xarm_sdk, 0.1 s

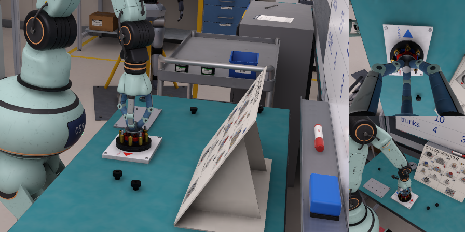R 274 -151 78, 0 0 -100, 89 -46 0, 14, tips 0 -15 147, 12 7 146, -14 7 147. Base. Camera 662 -1606 656, -17 92 -34, 98 20 5
arm.set_servo_cartesian([274.3, -151.0, 77.5, 179.9, -0.1, 62.8])
arm.set_gripper_position(82)
arm.move_thumb(0.0, -15.2, 146.9)
arm.move_index(11.8, 7.5, 146.3)
arm.move_middle(-13.6, 7.4, 146.8)
base.move(0.0, 0.0, 0.0)

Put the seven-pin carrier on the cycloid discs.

arm.set_servo_cartesian([274.3, -151.0, 72.5, 179.9, -0.1, 62.9])
arm.set_gripper_position(1)
arm.move_thumb(0.0, -1.4, 139.9)
arm.move_index(-2.7, -1.5, 137.5)
arm.move_middle(2.6, -4.1, 136.8)
base.move(-0.2, -0.2, 0.0)
